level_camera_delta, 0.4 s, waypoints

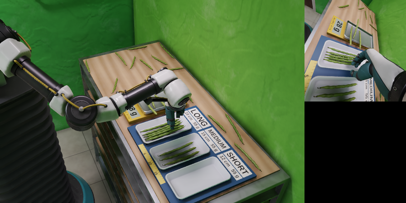R 76 876 896, 6 99 -16, -6 16 99, 15, tips 15 32 125, 24 62 125, 6 62 126, -10 40 66, -22 39 60. Base. Camera 966, 0 65 76, 100 0 0

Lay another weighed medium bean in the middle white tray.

R486496568506557493501t500500500i500500500m500500500r500500500l500500500 B500500500
